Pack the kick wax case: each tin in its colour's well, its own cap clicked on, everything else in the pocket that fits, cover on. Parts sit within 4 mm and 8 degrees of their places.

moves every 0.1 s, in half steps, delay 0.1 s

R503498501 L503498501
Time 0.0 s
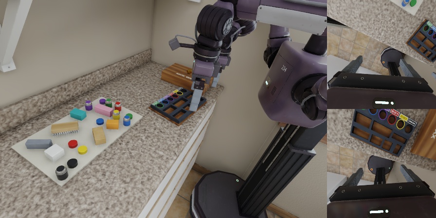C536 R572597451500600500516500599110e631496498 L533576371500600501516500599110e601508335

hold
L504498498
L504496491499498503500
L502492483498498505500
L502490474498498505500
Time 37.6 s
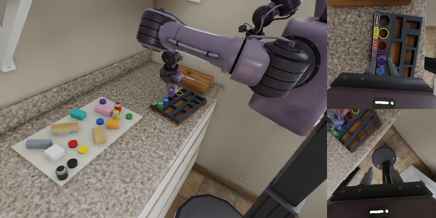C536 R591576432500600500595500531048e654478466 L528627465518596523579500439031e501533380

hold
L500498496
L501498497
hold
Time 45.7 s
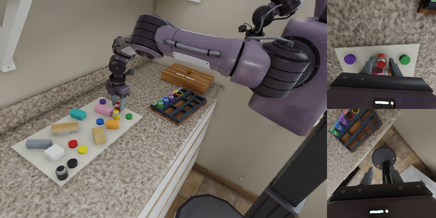C536 R591575431500600500595500531048e654478466 L463638433500600500579500438045e498535374

hold
L504498498500500500464
hold
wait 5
L502480499
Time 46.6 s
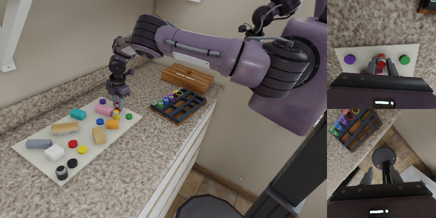C536 R591575431500600500595500531048e654478466 L463638433500600500579500438031e498535374

L507458501
L529444512
L554444526
L574456538
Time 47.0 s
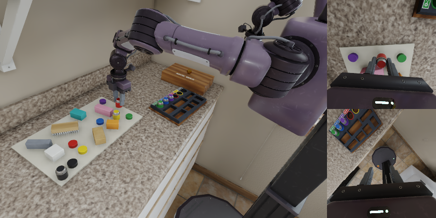C536 R591575431500600500595500531048e654478466 L465631434500600500579500438031e497531372

L586472548
L590482550
L590486550
L590490548
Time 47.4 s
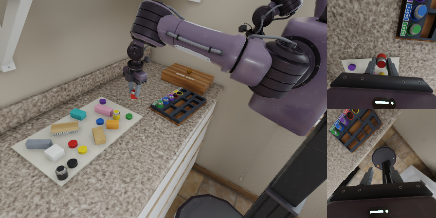C536 R591575431500600500595500531048e654478466 L483624444500600500579500438031e499528376

L589490546e527496547
L589488546
L590488548
L589488548
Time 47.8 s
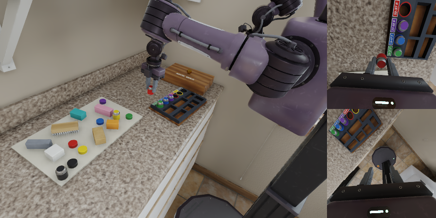C536 R591575431500600500595500531048e654478466 L502622455500600500579500438031e504527385

L589490548
L590496548e553494558
L585506546e560492559
L574524538
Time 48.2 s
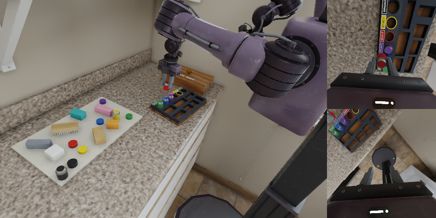C536 R591575431500600500595500531048e654478466 L522620466500600500579500438031e513527397

L559544530
L533548516
L511540503
L498522496
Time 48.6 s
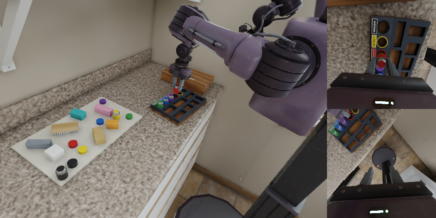C536 R591575432500600500595500531048e654478466 L535629474500600499579500438031e523532405

hold
hold
hold
hold
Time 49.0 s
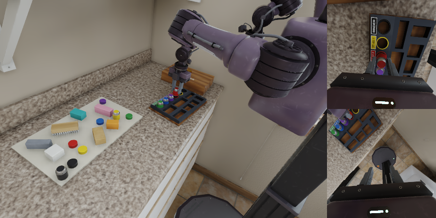C536 R591575431500600500595500531048e654478466 L535632474500600500579500438031e523534406

hold
hold
hold
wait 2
L499500494
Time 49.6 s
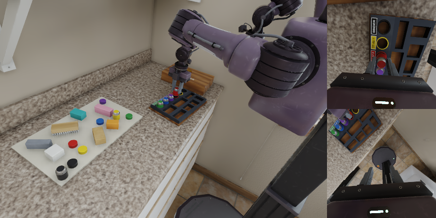C536 R591575432500600500595500531048e655478466 L535632474500600500579500438031e523534406

hold
hold
hold
L500500496
L500504496
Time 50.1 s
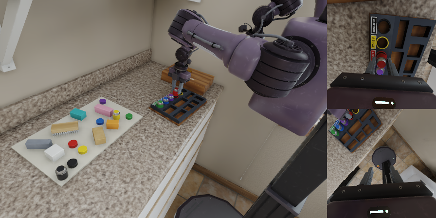C536 R591575432500600500595500531048e655478466 L535632473500600500579500438031e523534405

L499508498
L499508498
L500508496
L502508495
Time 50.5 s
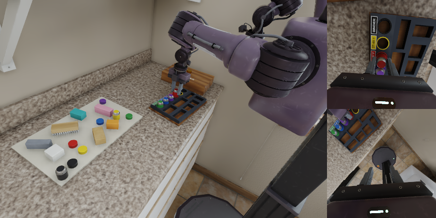C536 R591575432500600500595500531048e655478466 L534634474500600500579500438031e523535406

L500508496
L501508497
L501506497
L501506497
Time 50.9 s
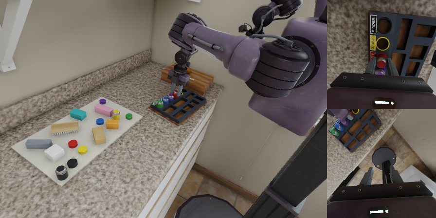C536 R591575432500600500595500531048e654478466 L535636473500600500579500438031e524536406

L501508497
L500508496
L500506496
hold
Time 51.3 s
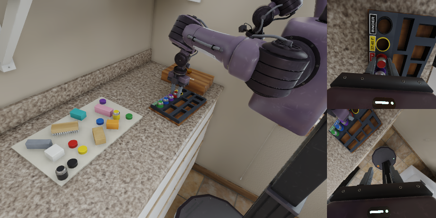C536 R591575432500600500595500531048e654478466 L535638473500600500579500438031e524538406

hold
L501500497500500500510
L501500497500500500507
hold
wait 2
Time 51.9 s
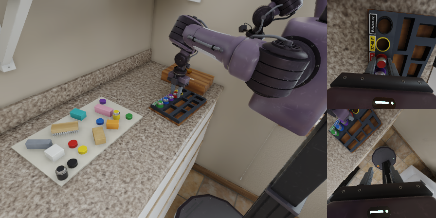C536 R591575432500600500595500531048e654478466 L535638473500600500579500438039e524538406

hold
hold
hold
L500478496
L500454496
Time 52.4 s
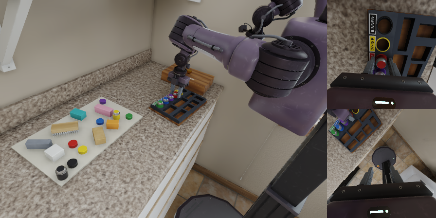C536 R591575432500600500595500531048e654478466 L535638473500600500579500438038e524538406

L501430497500504500500
L501410497502508499500
L499400494504516498500e491436487
L492404489503524496503
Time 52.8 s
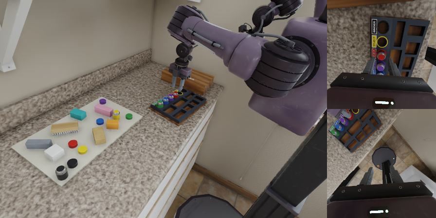C536 R591576432500600500595500531048e655478466 L535624474500600501577500436038e521530404

L466426470503528496500
L443456451503530496500
L428486441503530496500
L423508434502528495500
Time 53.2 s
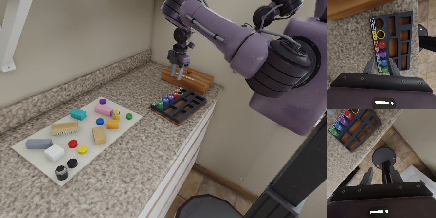C536 R591576432500600500595500531048e654478466 L528608468503600503562500421040e514518395

L423518434502528495500
L425522435503528496500e464500444
L425522435503528496500e471498450
L426522437502528495500
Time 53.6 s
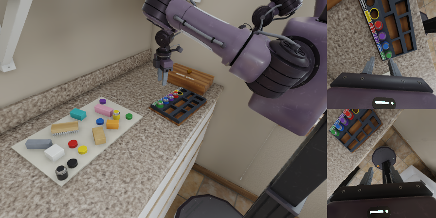C536 R591576431500600500595500531048e654478466 L510611454507600503543500410041e503517380

L426522437501528497500
L426522437501528497503
L425522438502528495500e482520466
L425522435500528496500e484524470
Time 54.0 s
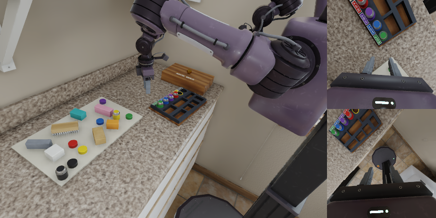C536 R591575431500600500595500531048e654478466 L493616440511599503522500402041e498518370

L427522434500530496500e488526477
L426522437500530496500e492522484
L429526438500528496500e495524494
L435528444501524497500e496526502
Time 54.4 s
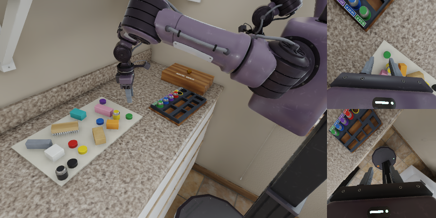C536 R591576431500600500595500531048e654478466 L476622426516599500500500400044e495523363

L453528457499516498500e498526510
L474524475500508500500
L492514489498504501500
L500502496
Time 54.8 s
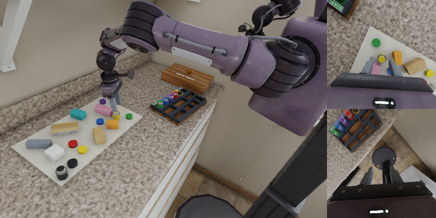C536 R590575431500600500595500531048e654478466 L464628417518598498487501401044e494528363

L504498500
hold
hold
hold
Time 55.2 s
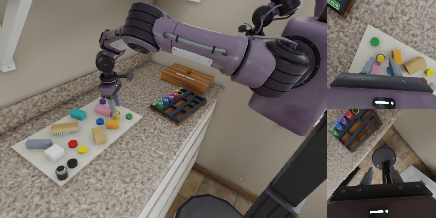C536 R591575431500600500595500531048e654478466 L464629416517598497486500401044e494528363

hold
hold
L505498502
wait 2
L504498500
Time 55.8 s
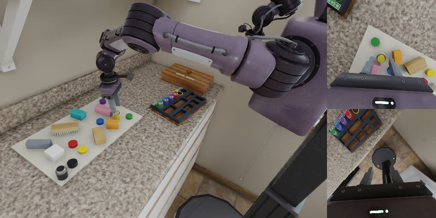C536 R591575431500600500595500531048e654478466 L464629417517598497486500401044e494528364

hold
L504500498
L504514498
L502530499e499534512
L502538499
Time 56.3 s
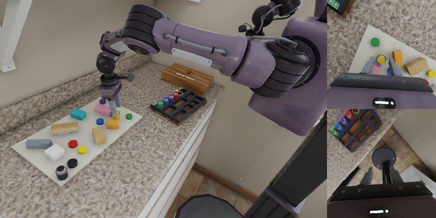C536 R591575431500600500595500531048e654478466 L464632417517598497486500401044e494529364

L504536498
L504520500
hold
hold
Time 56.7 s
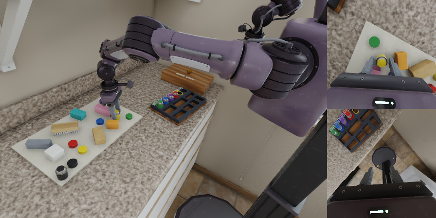C536 R591575431500600500595500531048e655478466 L464638417517598497486500401044e494535365

L504496498501500502460
L502498499501500502460
L502498499500500500460
hold
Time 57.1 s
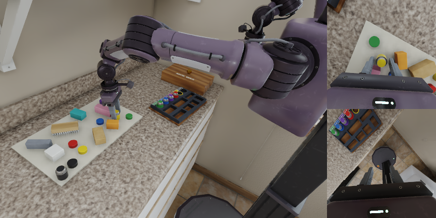C536 R591575431500600500595500531048e655478466 L464638417517599498486500401044e494535365

L504498498
L504498498500500500465
hold
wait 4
L504476498
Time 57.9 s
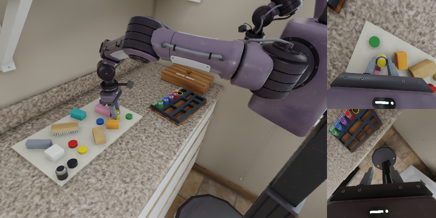C536 R591575431500600500595500531048e655478466 L464638417517598497486500401031e494535365

L508456503500498500500
L532444522500494500500
L556444543500488500500
L574458559500478500500
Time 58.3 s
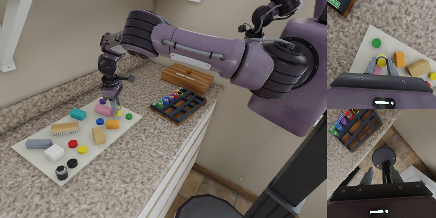C536 R590575431500600500595500531048e655478466 L467630419517598498488500401031e494531363

L582476566500470500500
L585486568500468500500
L584490569500468500500
L584490569500468500500e512506541
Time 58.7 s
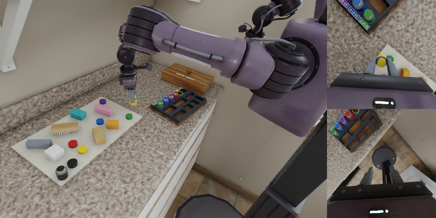C536 R591575431500600500595500531048e655478466 L484624433517599502509500400031e495530365

L584490569502468499500e517504545
L585490568502466499500
L584490566500466500500
L583490567500468500500
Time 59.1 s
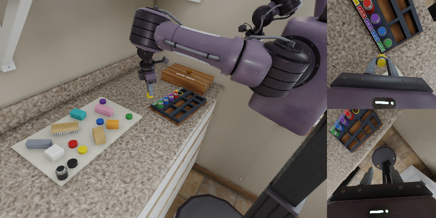C536 R591575431500600500595500531048e654478466 L502622449516598506534500406031e498532374

L583490567500468500500
L583490567500466500500
L583490567502466499500
L582494566502468499500
